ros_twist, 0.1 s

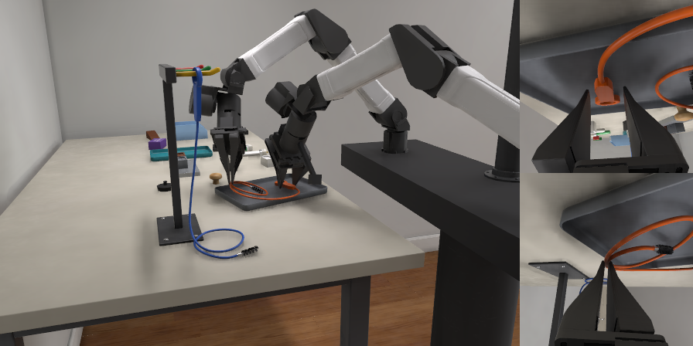R 527 -190 45, 12 65 -75, -98 22 3, 4. L 387 -204 20, 13 -59 -79, 98 21 0, 36. Camera 643 805 331, -18 -95 -26, -98 19 -3

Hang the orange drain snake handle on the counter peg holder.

right_twist: {linear: {x: 0.000, y: 0.000, z: 0.000}, angular: {x: 0.00, y: 0.00, z: 0.00}}
right_gripper: {position: 0.002}
left_twist: {linear: {x: 0.000, y: 0.000, z: 0.000}, angular: {x: 0.00, y: 0.00, z: 0.00}}
left_gripper: {position: 0.032}
